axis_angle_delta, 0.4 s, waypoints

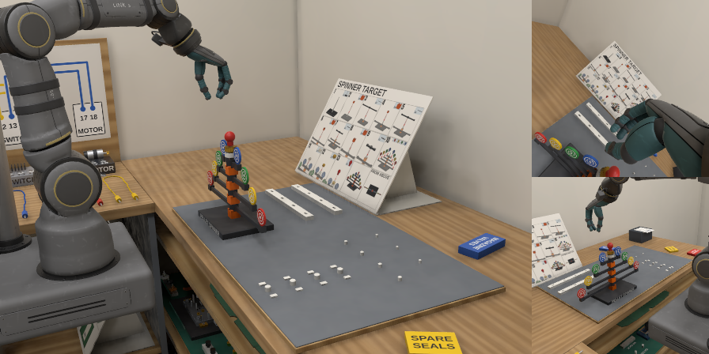R 403 178 296, 2 0 -100, 100 1 2, 14, tips 13 26 104, 21 53 106, 6 53 105. Base. Camera -5 -1044 487, 38 88 -29, 91 -41 -4

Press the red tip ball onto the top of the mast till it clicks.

position: -1.1 -11.4 -0.1; rotation: -0.41 0.70 -0.58 1.0; gripper: 1.4; thumb: 0.0 0.0 0.0
